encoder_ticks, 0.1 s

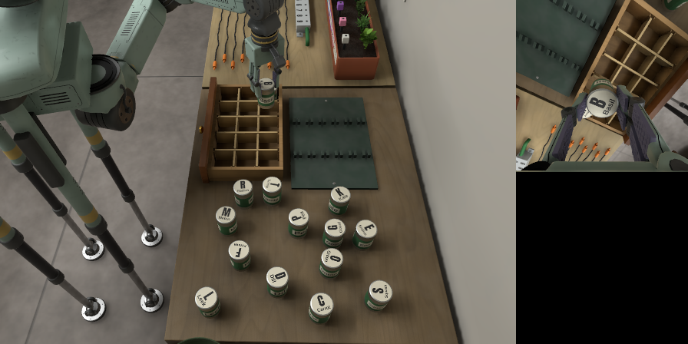R joints -65 106 69 113 66 102 20, 635 33 166, 0 -1 -100, -96 -29 0, 46. Torso joints 562. Base. Camera 481 -780 930, 8 57 -82, 98 -19 -3
1311,3251,2830,3332,2805,3209,2271,46,562,0,0,2048

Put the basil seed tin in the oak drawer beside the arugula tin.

1294,3262,2854,3312,2816,3195,2364,43,563,0,0,2048
